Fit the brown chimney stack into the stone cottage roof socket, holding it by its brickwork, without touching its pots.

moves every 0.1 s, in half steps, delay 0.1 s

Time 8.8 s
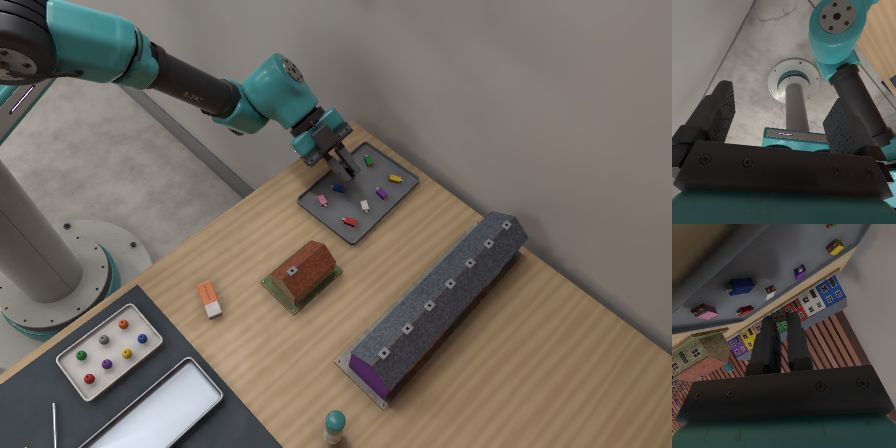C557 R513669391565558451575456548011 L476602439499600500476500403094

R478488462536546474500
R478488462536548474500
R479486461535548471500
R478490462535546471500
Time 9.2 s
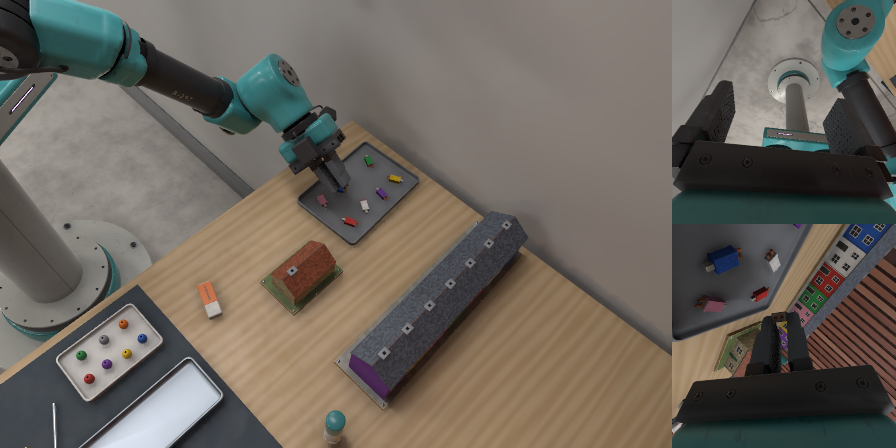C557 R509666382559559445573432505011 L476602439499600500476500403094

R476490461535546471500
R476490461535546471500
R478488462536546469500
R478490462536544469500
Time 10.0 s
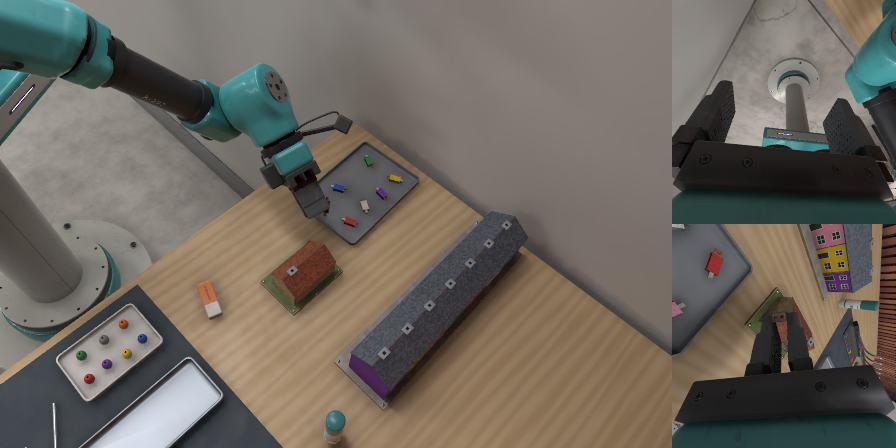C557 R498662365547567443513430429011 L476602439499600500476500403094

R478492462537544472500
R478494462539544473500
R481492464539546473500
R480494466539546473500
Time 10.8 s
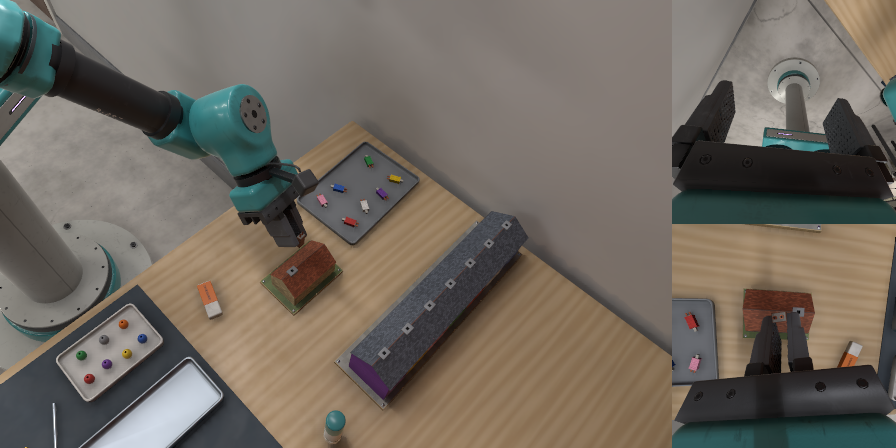C557 R490659350542579456441487421011 L476602439499600500476500403094

R496508485517518490500
R498510489509510494500
R499508494
hold
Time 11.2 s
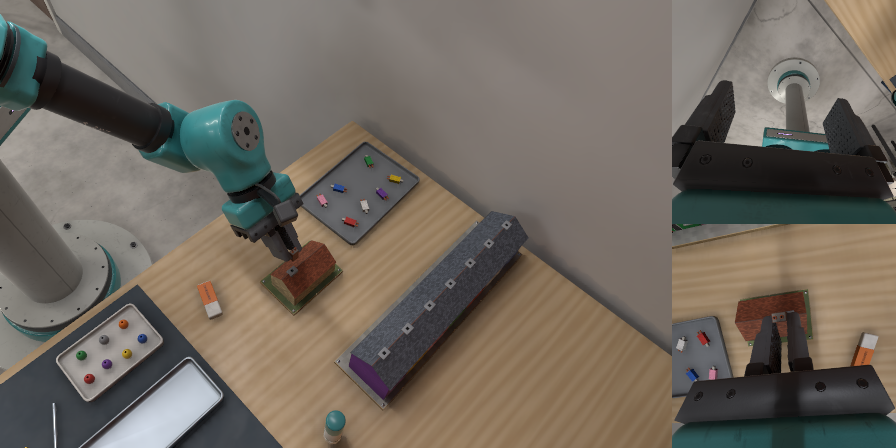C557 R489661347542581459431500428011 L476602439499600500476500403094

R502500501500500500500
hold
R500500500
R498504499
R498506499
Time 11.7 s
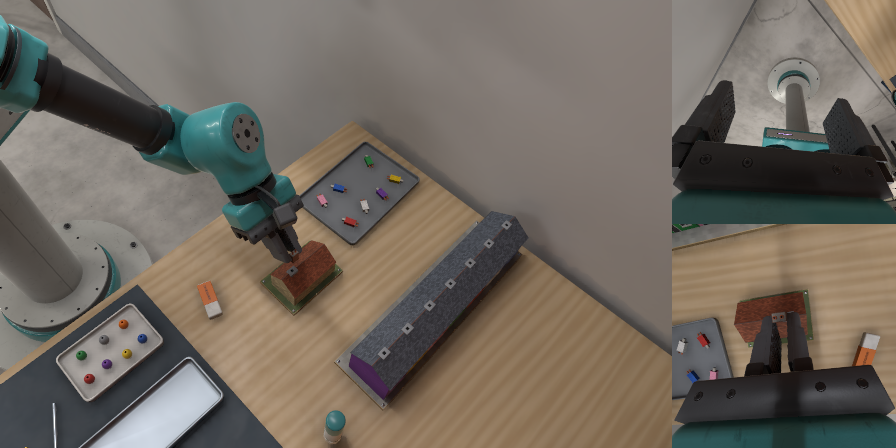C557 R489661347542581459431500428011 L476602439499600500476500403094

R497512500
R497518500500502500500
R498520499
R498520499
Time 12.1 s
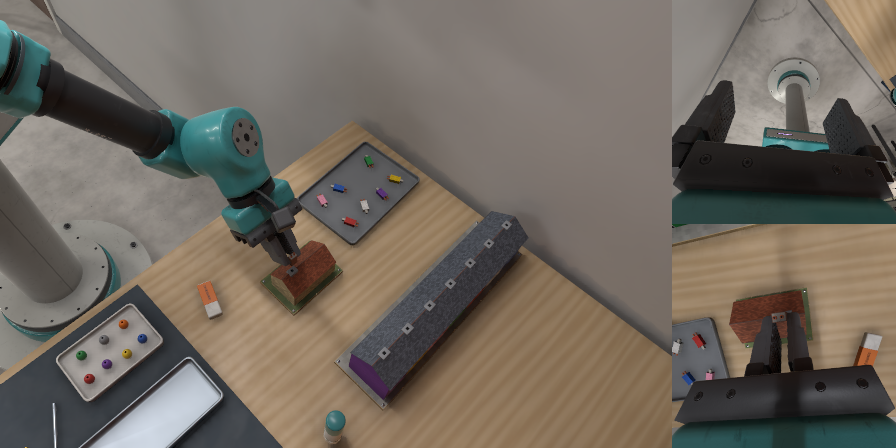C557 R488664347541581459430500429011 L476602439499600500476500403094

R498514499
R498508499500502500500
R498504499
R500502500
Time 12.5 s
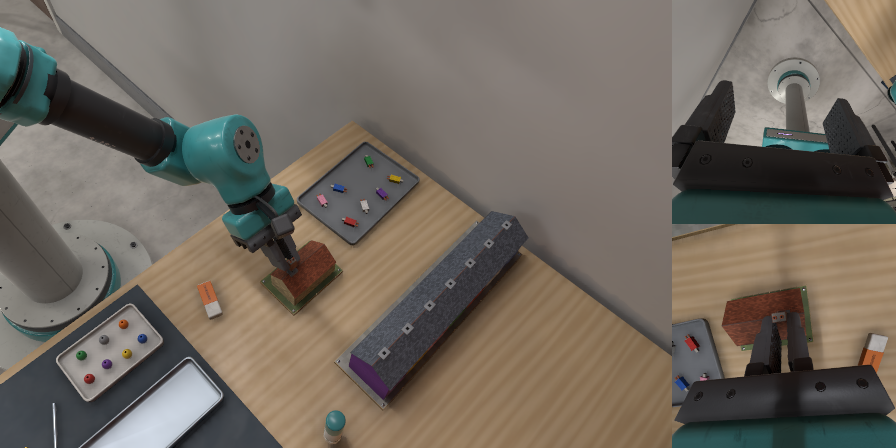C557 R488667347541581459429500429011 L476602439499600500476500403094

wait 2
R500502500
R500504500
R500506500
R500506500
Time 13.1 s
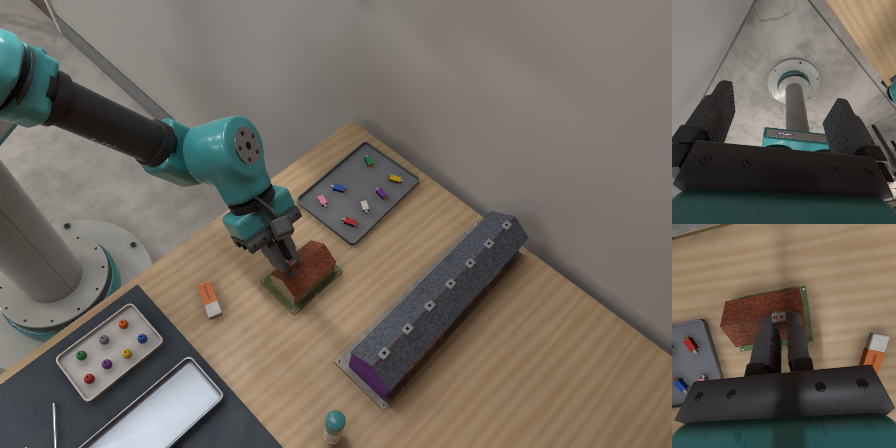C557 R488668347541581459429500429011 L476602439499600500476500403094

R500508500
R500508500
R500510500
R500514500
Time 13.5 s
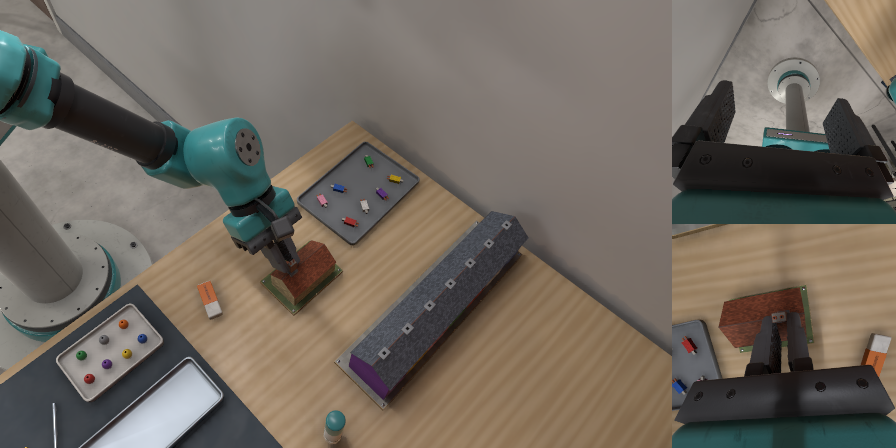C557 R488668347541581458429500429011 L476602439499600500476500403094

R500516500
R500516500
hold
hold
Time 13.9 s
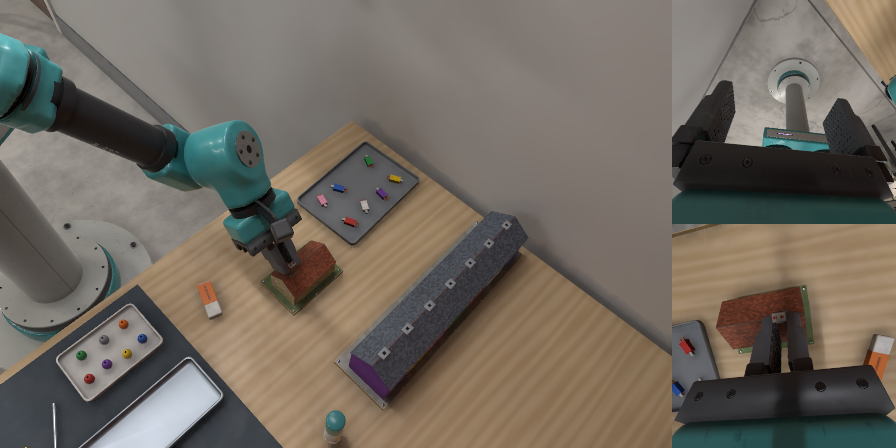C557 R488670347542581458429500430011 L476602439499600500476500403094

R500508500
R500504500
R500500500
R500498500
hold
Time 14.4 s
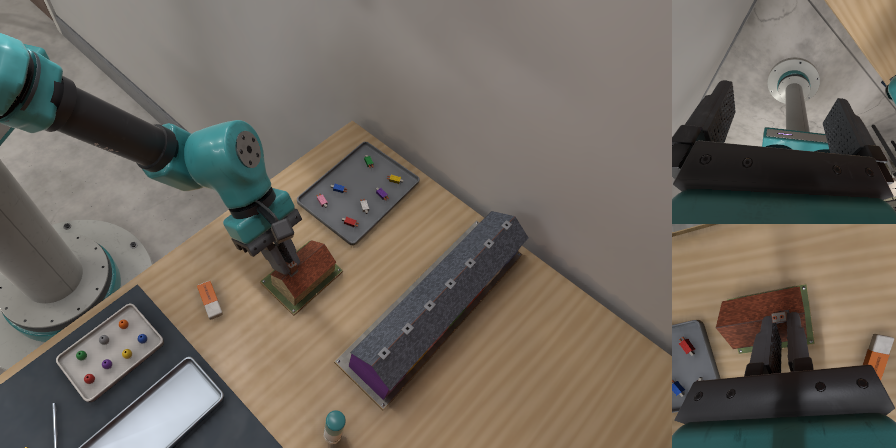C557 R488670347541581459429500429011 L476602439499600500476500403094

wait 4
R500496500
hold
hold
R500498500498500499511
hold
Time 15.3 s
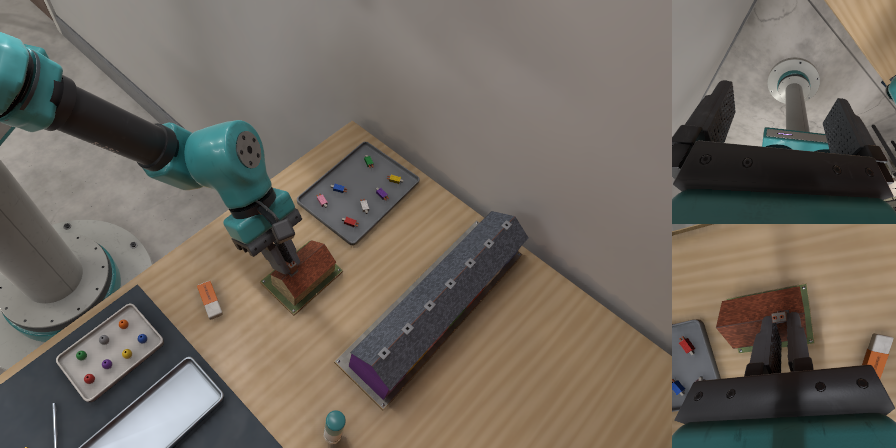C557 R488669347541581459429500429011 L476602439499600500476500403094

hold
hold
hold
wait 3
R500502500
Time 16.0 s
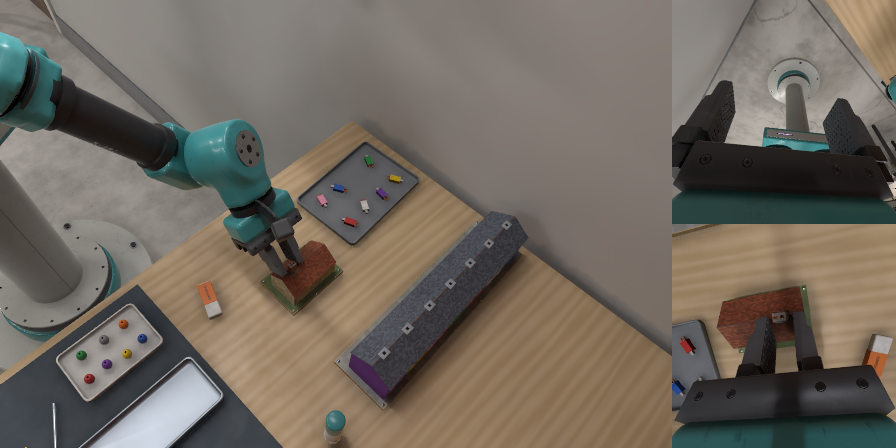C557 R488669346541581458429500429022 L476602439499600500476500403094

hold
hold
hold
R495494504500500500540
R490484510500500500540
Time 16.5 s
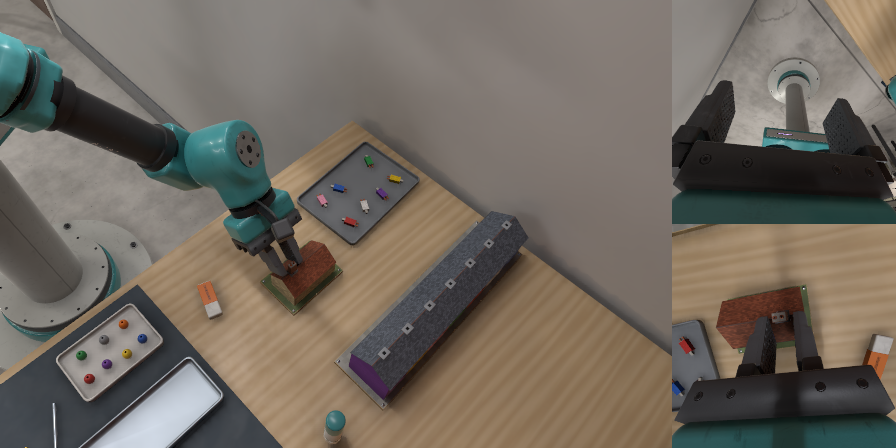C557 R488669347541581458429500429023 L476602439499600500476500403094

R482468519500500500540
R475456524500500500540
R473448528500500500540
R475452524500500500539
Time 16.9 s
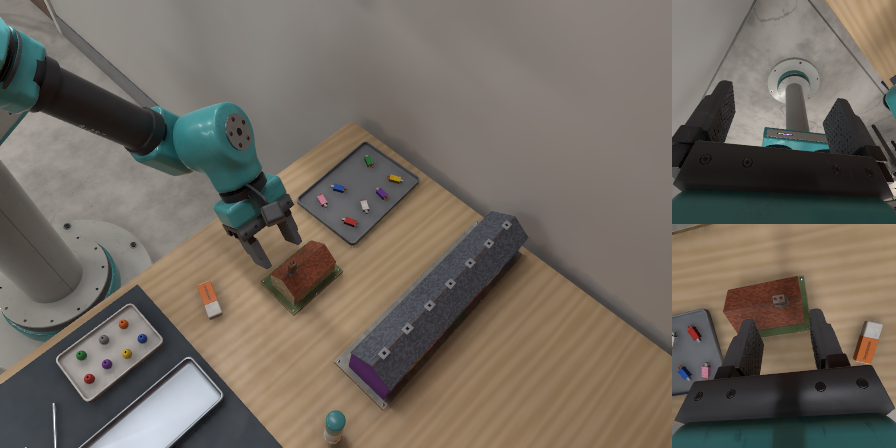C557 R484662351542581458429500429059 L476602439499600500476500403094

R482462519
R490476510
R495490504
hold
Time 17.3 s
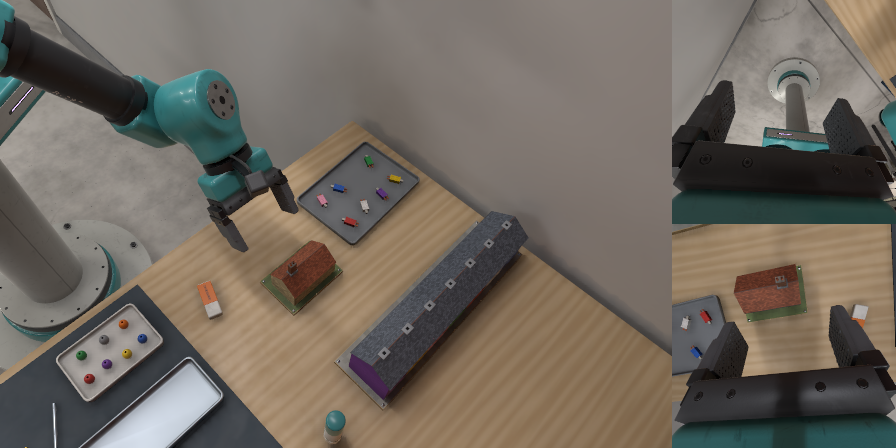C557 R480655354542581458429500429094 L476602439499600500476500403094

hold
hold
hold
hold
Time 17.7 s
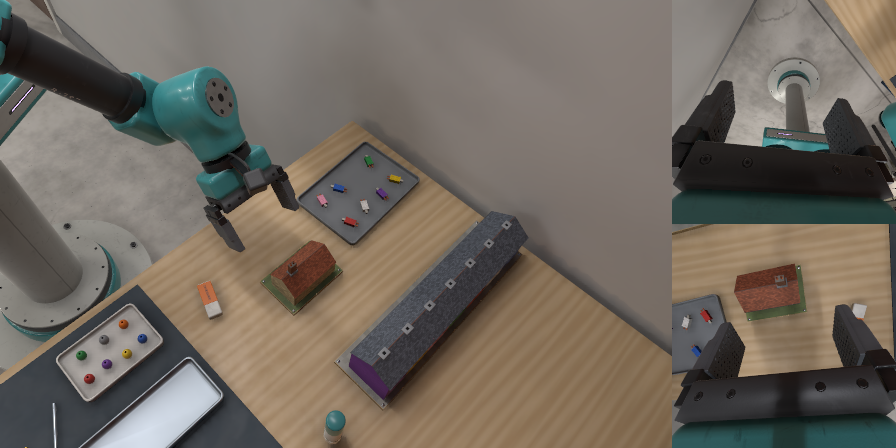C557 R480654354542581458429500429094 L476602439499600500476500403094

hold
hold
hold
hold
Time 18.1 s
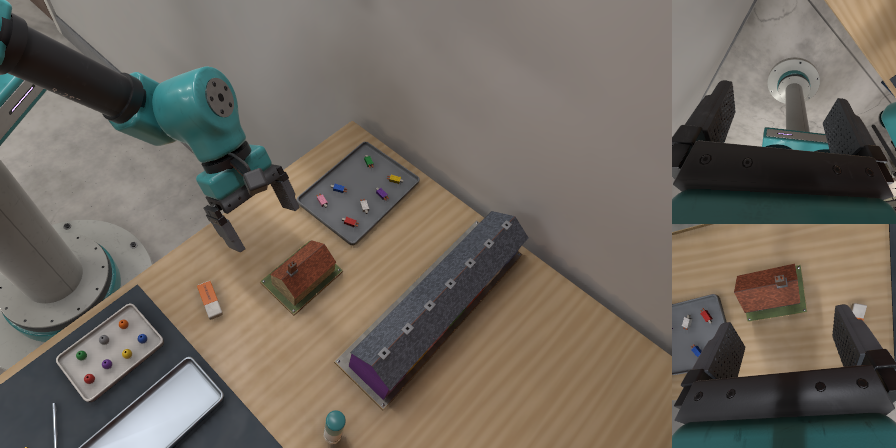C557 R480654354542581458429500429094 L476602439499600500476500403094

done
